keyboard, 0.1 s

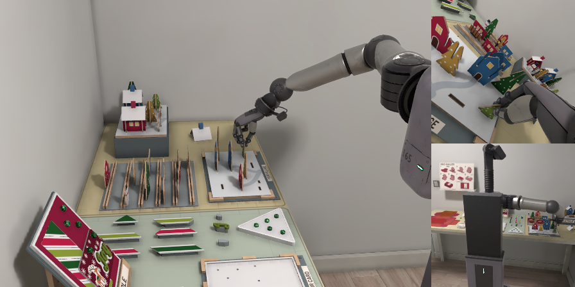R 94 562 1188, -5 100 -1, -100 -5 1, 0, tips 13 33 104, 20 42 105, 6 44 105, -8 36 47. Base. Camera 614, 1 43 90, 100 -1 0

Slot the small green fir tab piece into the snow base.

> d1 f1
